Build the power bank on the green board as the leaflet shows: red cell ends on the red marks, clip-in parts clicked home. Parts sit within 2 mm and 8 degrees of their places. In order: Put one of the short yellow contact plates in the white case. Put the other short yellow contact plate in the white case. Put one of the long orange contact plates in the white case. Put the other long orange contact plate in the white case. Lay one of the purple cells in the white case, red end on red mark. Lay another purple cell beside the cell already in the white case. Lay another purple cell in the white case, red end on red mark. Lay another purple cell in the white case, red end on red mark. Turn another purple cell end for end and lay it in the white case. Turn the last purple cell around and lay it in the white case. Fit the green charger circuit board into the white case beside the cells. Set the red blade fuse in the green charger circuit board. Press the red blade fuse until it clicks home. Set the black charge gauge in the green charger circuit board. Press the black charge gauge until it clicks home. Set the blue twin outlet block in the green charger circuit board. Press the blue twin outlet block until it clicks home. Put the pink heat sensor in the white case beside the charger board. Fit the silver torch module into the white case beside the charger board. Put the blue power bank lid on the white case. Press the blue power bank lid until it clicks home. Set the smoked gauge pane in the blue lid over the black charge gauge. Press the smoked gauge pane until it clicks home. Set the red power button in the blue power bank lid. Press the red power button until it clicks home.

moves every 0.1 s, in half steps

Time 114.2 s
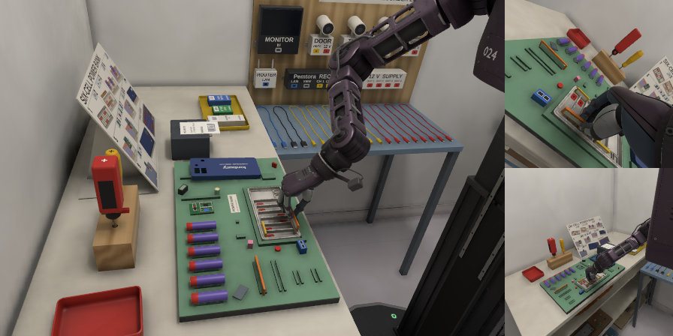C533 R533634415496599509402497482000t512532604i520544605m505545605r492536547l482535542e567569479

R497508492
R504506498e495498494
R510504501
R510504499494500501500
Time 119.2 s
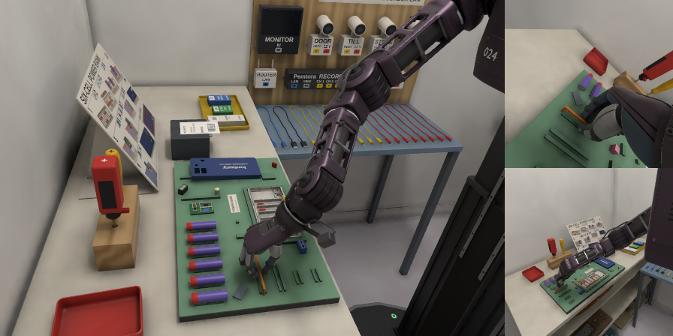C533 R514639375500600500402500482007t512530605i520549605m505548605r492534555l482532550e564567436

R502502498t500505500i500495500m500495500
Rt500505500i500495500m500495500
Rt500505500i500495500m500495500
Rt501504498i500499499m500499499
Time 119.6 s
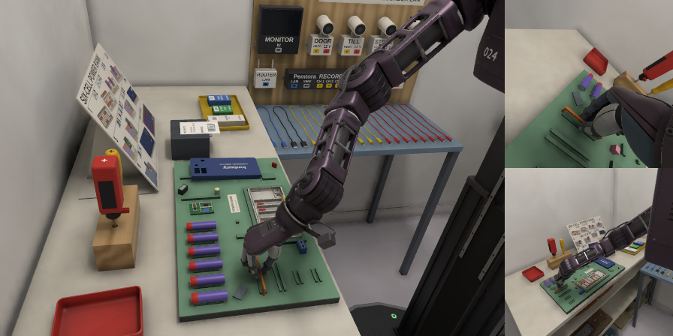C533 R514639375500600500402500482001t512531605i520545606m506545606r492534555l482532550e564567436

Rt502509496i499497498m499497497r500500498l500501498
R502500500t502511496l501500498
R502492500i499495499m499495498r500500497l501500498
R502482500t501509497i499495498l501500498
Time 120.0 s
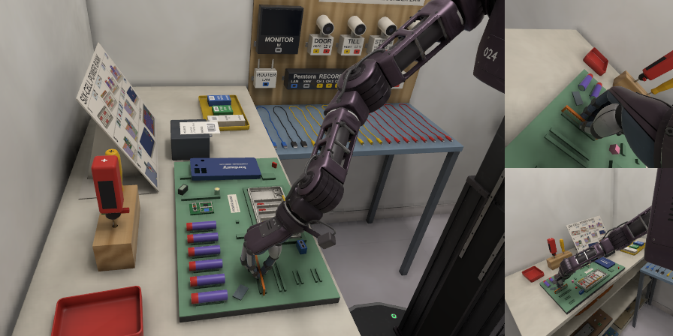C533 R514638375500600500402500482000t513533604i520546606m505546605r492534553l483533548e564567436

R502468500r500500498l500500498
R502460502r500500498l500500498
R501462512
R502470524r500500498l500500498
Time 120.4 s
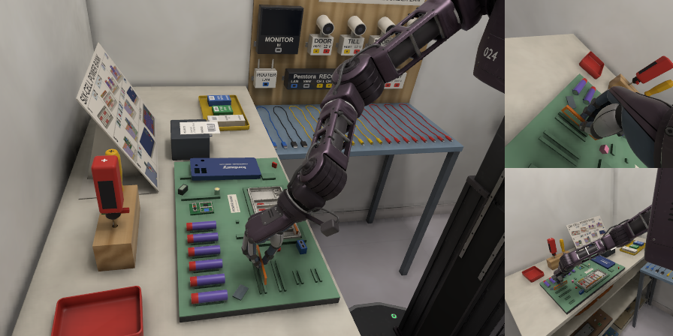C533 R514632377500600500402500482000t512533604i520545605m505545605r492534551l483533546e562565440

R501480550500500502500
R501484574r500500498l500501498e486496584
R502490600500500504500e488494608
R503494616498500504500e497492619
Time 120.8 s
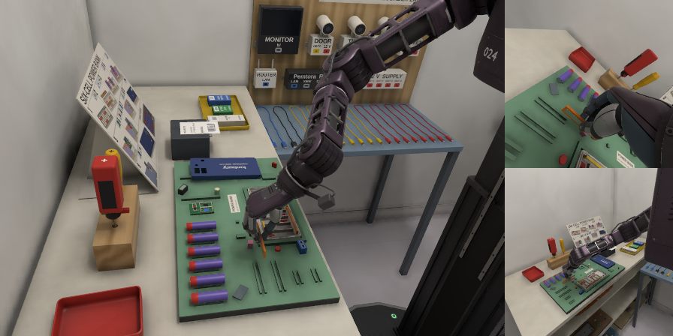C533 R514629392498600500402498482000t512533604i520545605m505545605r492534549l482534544e559565455

R502500626498500504500r499501499l500501499e508492624
R502502626498500504500e515488619
R503506612
R503510594500500502500
